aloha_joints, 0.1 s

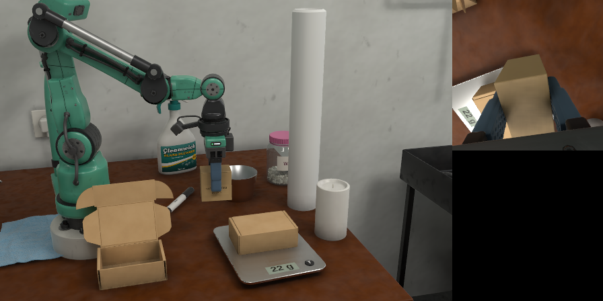R joints 23 -7 120 0 90 -5, 227 -97 934, 0 0 -100, 31 95 0, 36. Camera -92 -892 1293, 37 87 -33, 92 -40 -2
[0.403, -0.127, 2.093, 0.000, 1.576, -0.093, 0.48]

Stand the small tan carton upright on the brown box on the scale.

[0.482, 0.082, 2.091, -0.002, 1.572, -0.172, 0.45]
